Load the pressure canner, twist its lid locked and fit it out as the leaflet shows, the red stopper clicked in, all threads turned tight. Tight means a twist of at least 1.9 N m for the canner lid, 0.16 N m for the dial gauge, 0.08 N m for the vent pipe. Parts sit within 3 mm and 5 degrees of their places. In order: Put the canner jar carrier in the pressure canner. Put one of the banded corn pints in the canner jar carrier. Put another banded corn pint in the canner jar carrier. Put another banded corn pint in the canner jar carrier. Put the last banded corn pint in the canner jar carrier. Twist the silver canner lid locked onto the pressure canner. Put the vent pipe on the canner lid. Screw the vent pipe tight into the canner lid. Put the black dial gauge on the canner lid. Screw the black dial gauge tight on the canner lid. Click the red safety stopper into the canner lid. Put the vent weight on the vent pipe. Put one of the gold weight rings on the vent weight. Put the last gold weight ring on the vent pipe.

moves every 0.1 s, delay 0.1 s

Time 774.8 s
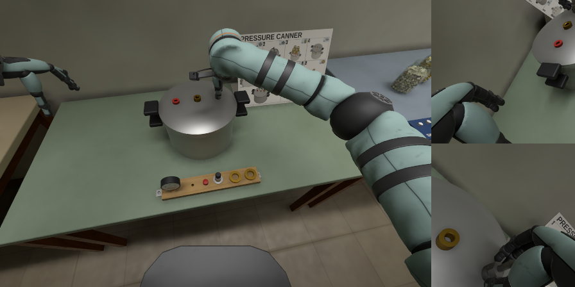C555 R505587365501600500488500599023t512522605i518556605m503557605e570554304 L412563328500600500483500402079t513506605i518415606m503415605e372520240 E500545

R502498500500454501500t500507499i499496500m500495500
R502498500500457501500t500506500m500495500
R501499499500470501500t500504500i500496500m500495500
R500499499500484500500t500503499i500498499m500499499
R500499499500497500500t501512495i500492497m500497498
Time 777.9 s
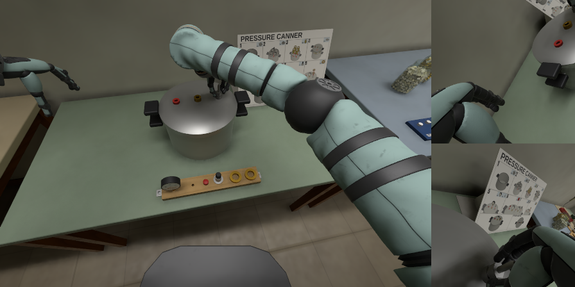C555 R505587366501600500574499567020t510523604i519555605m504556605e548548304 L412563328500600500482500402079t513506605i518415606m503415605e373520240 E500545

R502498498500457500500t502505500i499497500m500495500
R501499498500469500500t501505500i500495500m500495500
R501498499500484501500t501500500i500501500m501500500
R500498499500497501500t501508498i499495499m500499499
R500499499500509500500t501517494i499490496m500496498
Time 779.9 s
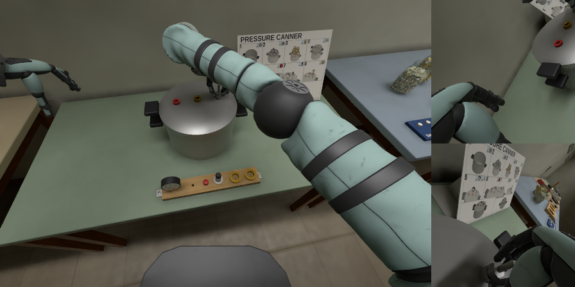C555 R505588366501600500594499534018t508524604i519556604m503554605e530544298 L412563329500600500483500402079t513506605i518415606m503415605e373520240 E500545

R504481496t503498500 L510501494500505500500t500485502i500507501m500505500
R509468494501496500500t503498500i499501501m500502500e525485510 L517509490500511500500t500499500i500501500m500501500
R517459491501492500500t503499501e544474515 L524518487500515500500t500490501i500506501m500504500
R530463486500488501500e561467514 L530522485500518500500t500508498i500497499m500498500
R539471482499484500500e568467507 L531523485500519500500
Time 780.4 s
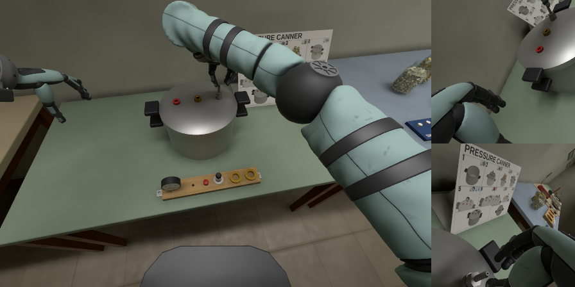C555 R509575365501600502592499540023t511522604i518557605m503557605e541537302 L419568325500600500468500405068t513499606i518419606m503418605e373520240 E500545

R543482480498482500500e566472499 L531524484500519500500
R543490480498481500500e565480492 L530524484500519500500
R543494480499481500500 L530524484500519500500
R543495481499481500500 L530524484500518500500
R543495481499481500500 L530524485500518500500
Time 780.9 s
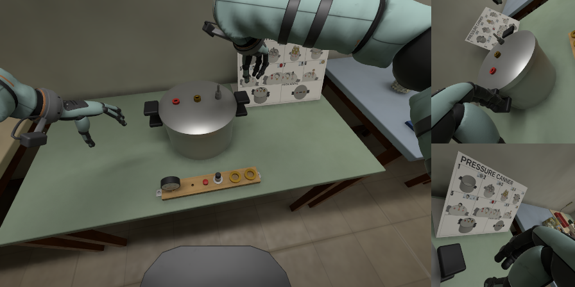C555 R530566355500600502573499568023t512522605i518557605m503557605e578524301 L435582317500600500436500423076t513505604i518417606m503417605e372523246 E500545

R543495481499481500500 L530525485499519500500
R543495481499481500500 L530524484499519500500
R543495481499481500500e547520471 L530524484500519500500
R543495481499482500500e544521467 L530524484500519500500
R543495482499482499500 L530524484500519500500
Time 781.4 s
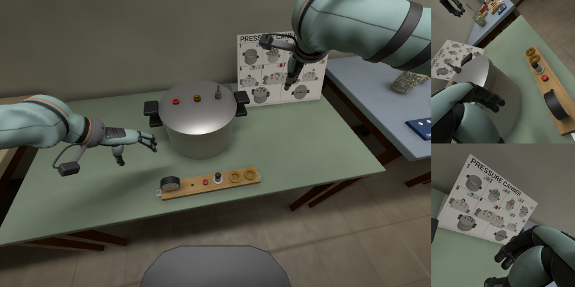C555 R553564345500600501544499590023t512522605i518557605m503557605e608531287 L452597308500600500413500451076t513505604i518417606m503417605e374532257 E500545

R542495482500481499500 L529524485500518499500
R541496481500481500500 L526522487500516499500
R541495481499481500500 L518519490500511500500
R541495482499481500500 L509515494500506500500
R540495482500482500500 L503507497
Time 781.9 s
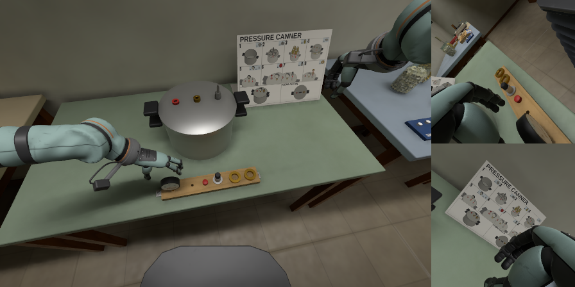C555 R576562335500600501509499600023t512522605i518557605m503557605e628534261 L466610301500600500402500480076t513505604i518417606m503417605e379544270 E500545

R536495483500483500500
R525500488500488500500 L500499499
R513505494500494499500
R505504498500497499500 L499499500
R501501499
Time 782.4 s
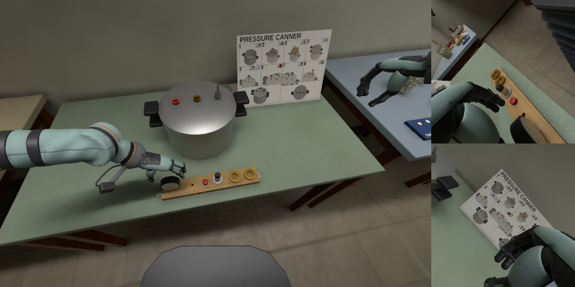C555 R592562328500600501484499599023t512522605i518557605m503557605e633524241 L467612301500600500402500482076t513505604i518417606m503417605e380546272 E500545

hold
hold
hold
hold
R499499500 L499499499
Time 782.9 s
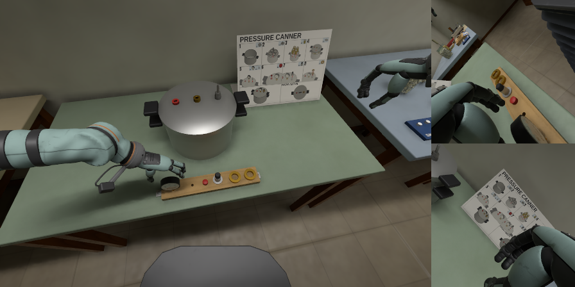C555 R593563328500600501483499598023t512522605i518557605m503557605e633523240 L467612301500600500402500482076t513505604i518417606m503417605e379546271 E500545

R498499500 L498499500
hold
hold
hold
L500504498
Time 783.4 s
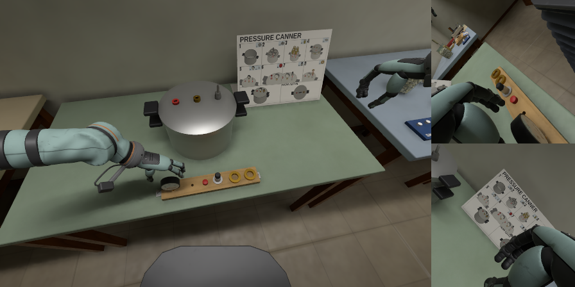C555 R592563328500600501483499598023t512522605i518557605m503557605e633524240 L466612301500600500402500482076t513505604i518417606m503417605e379546271 E500545

L500510499
L499518499501500501500
L499523499
L500519499
L500512499t500496500i500502500m500502500
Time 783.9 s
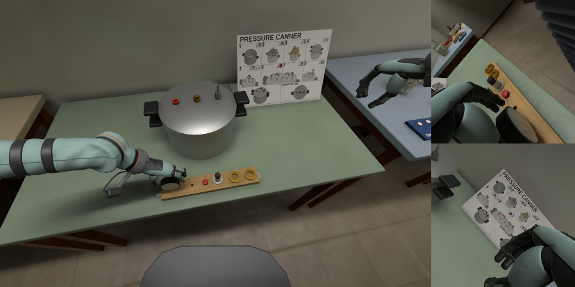C555 R592563328500600501483499598023t512522605i518557605m503557605e633524240 L466621301499600500402499482076t513505604i518417606m503417605e380551272 E500545

L500505499500501500500t500491500i500508500m500508500
Lt500487500i500511500m500512500
L499499499t500488500i500510500m500512500
Lt500490500i500510500m500511500
Lt500496500i500501500m500500499
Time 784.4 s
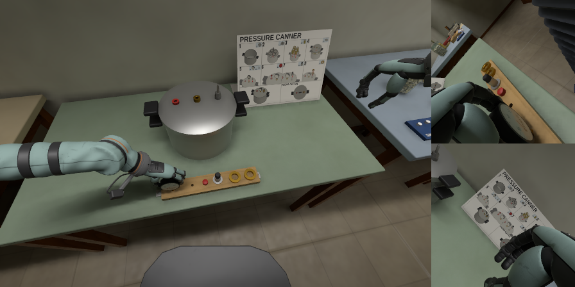C555 R592563328500600501483499598023t512522605i518557605m503557605e633524240 L466624301499600500401499483056t513495604i518426606m503427606e381553272 E500545

Lt500489500i500504500m500501499
L500498499t500482499i500507500m500503499
L500492499i500509500m500505500
L500484500t501483499i500511500m500507500
L501471501t501483498
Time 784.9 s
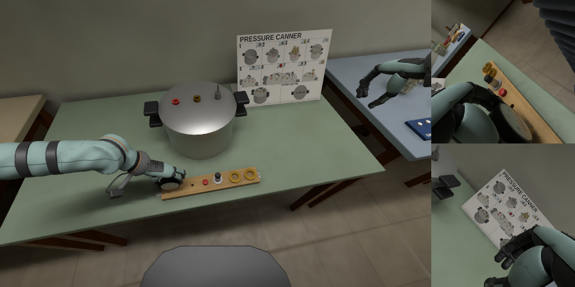C555 R592563328500600501483499598023t512522605i518557605m503557605e633524240 L466622301499600500401499483055t513493605i518426606m503426605e381552272 E500545

L501459503
L503454508e501472503
L505453514
L507455521
L509458527
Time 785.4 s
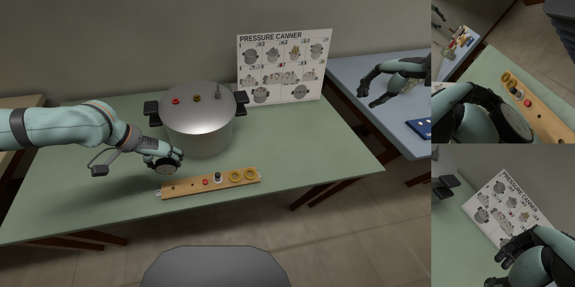C555 R592563328500600501483499598023t512522605i518557605m503557605e633524240 L468599307499600500401499483054t513493604i519426606m503427605e381539273 E500545

L511465532
L512470536
L513475540
L514480543
L515484544
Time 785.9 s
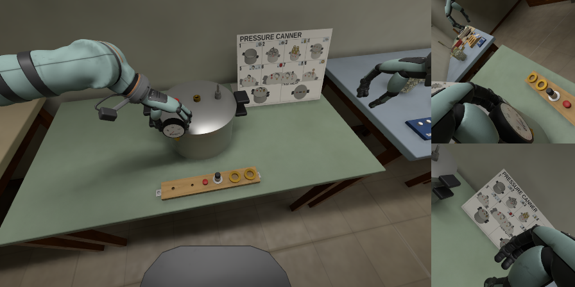C555 R592563328500600501483499598023t512522605i518557605m503557605e633523240 L475582327499600500401499483054t513493604i519426606m503427605e390534283 E500545

L515485545501500500500e532499525
L514486545t502483498i498512499m501506499
L514486544
L513487542
L512489538
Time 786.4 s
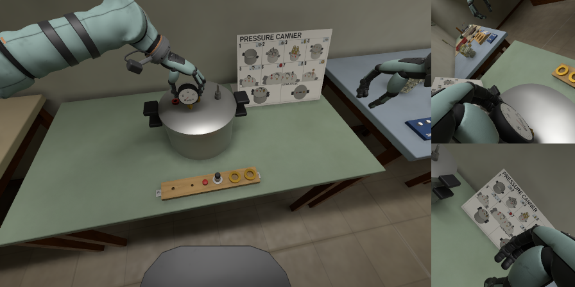C555 R592563328500600501483499598023t512522605i518557605m503557605e632523240 L483575352499600499401499484054t513493604i518426605m503427605e408534296 E500545

L508493527
L504498515
L501500506
hold
L498499499501500500500
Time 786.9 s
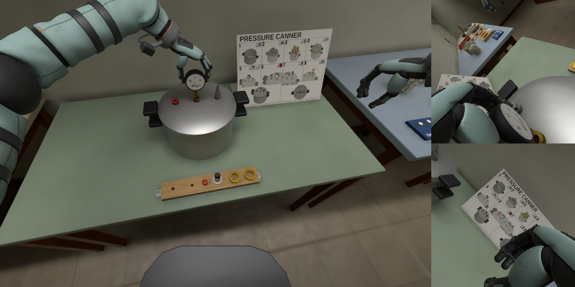C555 R592563328500600501483499598023t512522605i518557605m503557605e632523240 L487573363499600500401499483054t513493604i518426605m503427605e421535302 E500545

hold
hold
L498500499501500501500
L498502500
L498504499
L498506499
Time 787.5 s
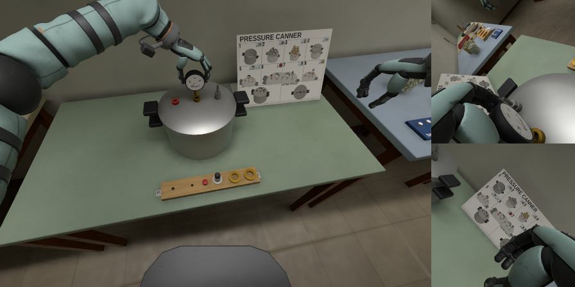C555 R592563328500600501483499598023t512522605i518557605m503557605e632523240 L486574363498600501401498484054t513493604i518426605m503427605e421535302 E500545

L498506499
L499506499
L499504498
L499502498
Lt499483499i499511500
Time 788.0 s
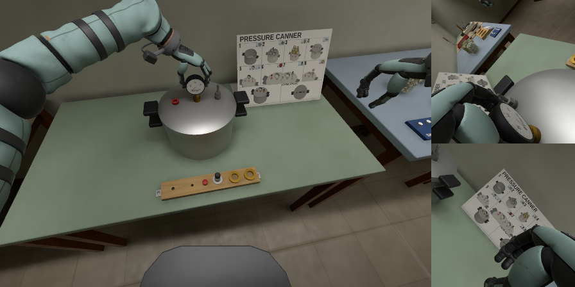C555 R592563328500600501483499598023t512522605i518557605m503557605e632523240 L486577363498600501401499484054t514493604i518426605m503427605e421538302 E500545

hold
hold
L499501499500505500500
L499501499500511500500
L499501499500515500500
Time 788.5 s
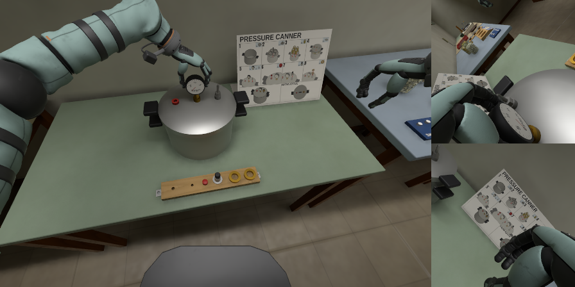C555 R592563328500600501483499598023t512522605i518557605m503557605e632524240 L486578363498600501401499486054t513493605i518426605m503427605e422538303 E500545

L499501499500515501500t500487499i499508500m501504500
L499501499500511501500t500496500i500503500m500501500
L499501499500507500500t500501500i500499500m500499500
Lt500501500
Lt500502500i500498500m500498500
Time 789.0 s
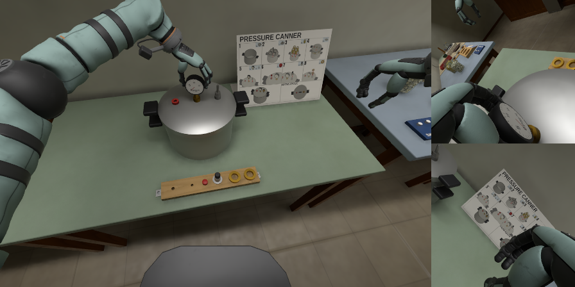C555 R592563328500600501483499598023t512522605i518557605m503557605e632524240 L486578363498600502400498508056t513494605i518425605m503426605e428540304 E500545

L499499498500501500500t500503500i500498500m500497500
Lt500507500i500494500m500494500
Lt500511500i500491500m500491500
L499497500500498500500i500493500
L500493507500492499500m501495500e506503501
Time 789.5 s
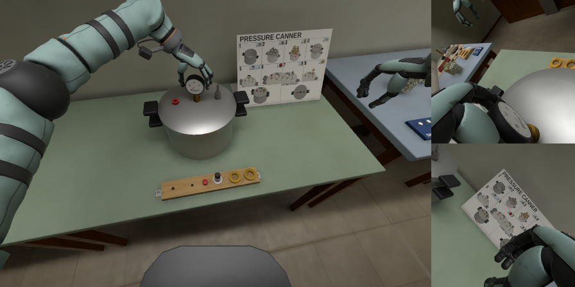C555 R592563328500600501483499598023t512522605i518557605m503557605e632523240 L486578363498600501400498509069t513501605i518418605m503420605e429540304 E500545

L502490514500485498500
L508493518500481499500
L516497518500481500500
L524498513501481500500
L528498506501481500500
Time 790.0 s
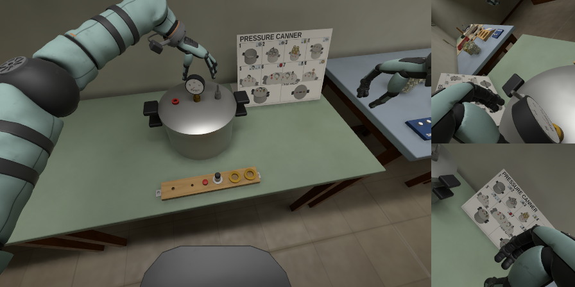C555 R592563328500600501483499598023t512522605i518557605m503557605e633523240 L491576371499600500402499483079t513507605i518415605m504415605e435539305 E500545

L525498497501481500500
L517498490501481500500
L506499483501481499500
L496499480501481499500
L485499481500484499500t503501500e472484492
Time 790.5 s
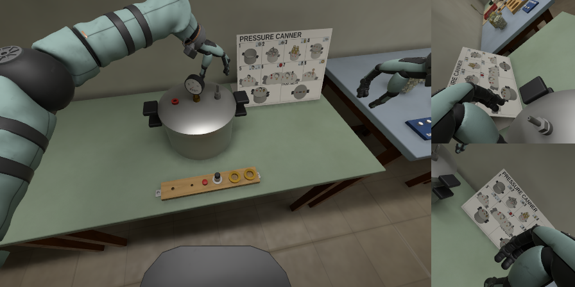C555 R592563328500600501483499598023t512522605i518557605m503557605e632523239 L501576369499600501414500448077t510505605i518415605m504415605e432534304 E500545

L476498486499488499500
L472498495499493500500t501504499
L474499506t500505499
L481500516t498505498
L489499523t497503499
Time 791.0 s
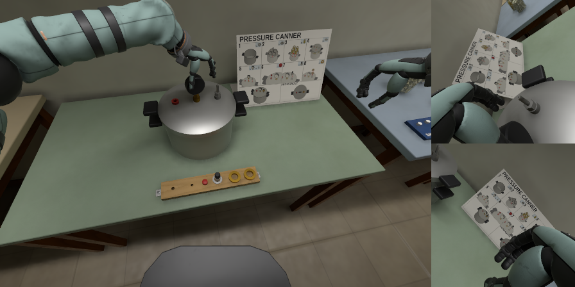C555 R592563328500600501483499598023t512522605i518557605m503557605e632524240 L491576366499600501426500433078t516505605i518415605m504415605e419530301 E500545

L501499524t496500499
L513499520t496497500
L522499510501500500500t498496500
L525498500t499496501
L522498488t501495501
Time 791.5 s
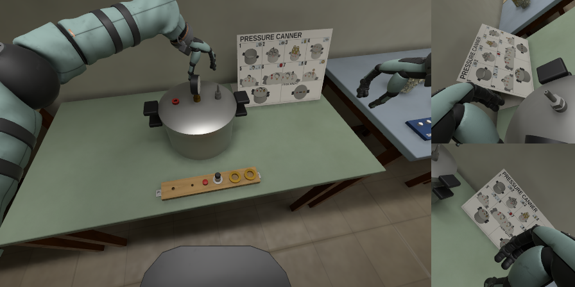C555 R592563328500600501483499598023t512522605i518557605m503557605e633523240 L494576376499600500426500433081t510509603i518415605m504415605e431533304 E500545

L515498479t502496502
L504499474t505498501e485491496
L493499474t505500501e478490494
L483498480t505502500
L476498488t504505499
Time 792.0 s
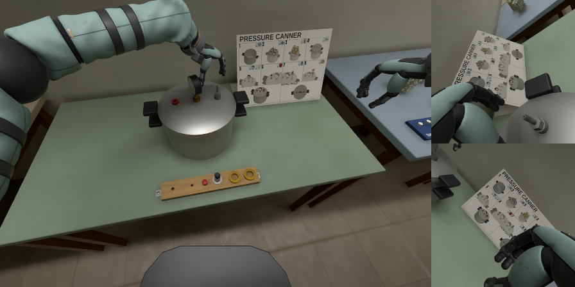C555 R592563328500600501483499598023t512522605i518557605m503557605e632523240 L499576367499600501426500433073t511501605i518415605m504415605e426529302 E500545

L474499500t501506499
L477499512t499506499
L485499521t497505499
L496499524t496502499
L509499521t495499500
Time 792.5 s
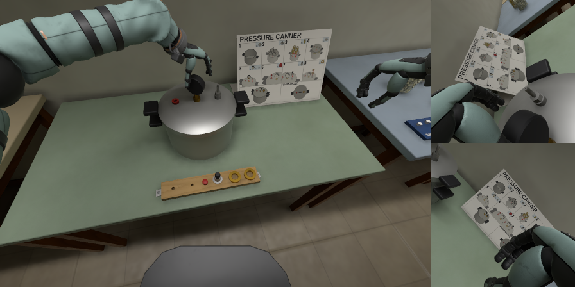C555 R592563328500600501483499598023t512522605i518557605m503557605e633524240 L489576370499600501426500433081t517509604i518415605m504415605e421531302 E500545

L518499516t496497501
L523499505t498496501
L525499493t500495501
L519498483t502495502
L510497476t503495502e491490497
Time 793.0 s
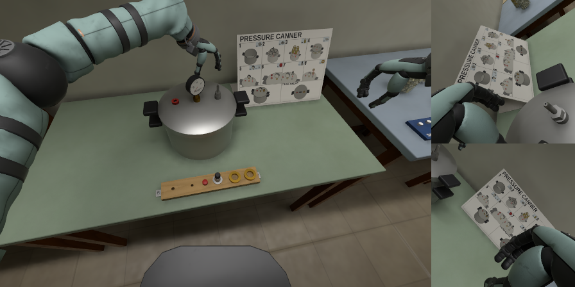C555 R592563328500600501483499598023t512522605i518557605m503557605e632523239 L498576375499600500426499433081t509509603i518415605m504415605e433533304 E500545

L498498474t505497501
L487499476t506501500
L479499485t505504499
L474499495t503507498
L475499507t500507498
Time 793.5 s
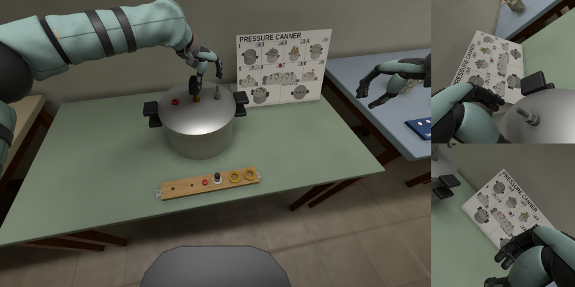C555 R592563328500600501483499598023t512522605i518557605m503557605e632523240 L496576365499600501426500433073t515500606i518415605m504415605e422529302 E500545

L480499517t498506498
L491499523t496504499
L502499523t496502500
L510499517t496499501
L514499510t497497501
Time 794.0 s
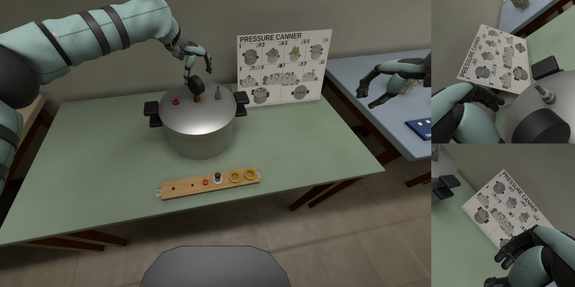C555 R592563328500600501483499598023t512522605i518557605m503557605e633524240 L489576374499600500426500433081t515511603i518415605m504415605e425532303 E500545

L512498505t498495501
L507498501t500494501
L500499500t501495501
L493499499t502496501
L484498497
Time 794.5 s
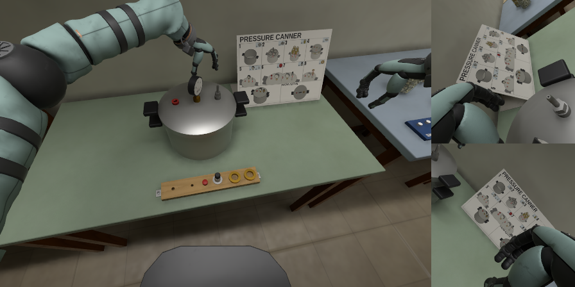C555 R592563328500600501483499598023t512522605i518557605m503557605e632523240 L494576377499600500426500433079t511506604i518415605m504415605e432534304 E500545

L479498493t501500501
L478498483t501501500e472494492
L481498473
R499498498 L492498470
L503498472
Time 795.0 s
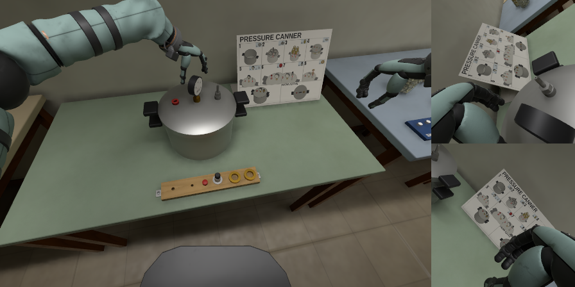C555 R592563328500600501483499598023t512522605i518557605m503557605e632523240 L485576371499600501426500433078t512505604i518415605m504415605e418531300 E500545

L506498482
L503499492
L501499497
hold
hold
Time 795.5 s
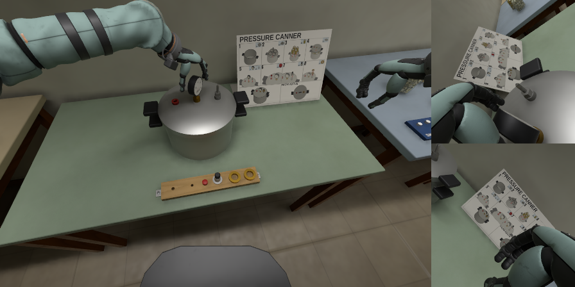C555 R592563328500600501483499598023t512522605i518557605m503557605e632524240 L486576363499600501426500433078t513506604i518415605m504415605e414529298 E500545

hold
hold
hold
L499499499500495500500
L499500499500490500500
L500500498500487500500
